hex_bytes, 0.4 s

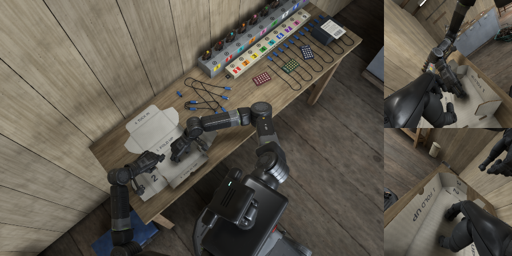R -174 1467 466, 0 100 1, -80 0 -59, 44, tips 15 18 124, 24 76 125, 6 77 125, -10 40 66, -21 39 59. L -270 1338 387, 20 96 19, -72 28 -64, 16, tips 17 -25 106, 17 -69 107, 6 -44 74, -10 -40 66, -22 -40 59. Base. Camera 1484, -8 92 39, 100 9 0

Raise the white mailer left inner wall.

8068037FD80080080087D7FD7F180380080080080080080080080080080080080090C84677D74C8007FFD57800800800800800800800800800800800800800800800800800800
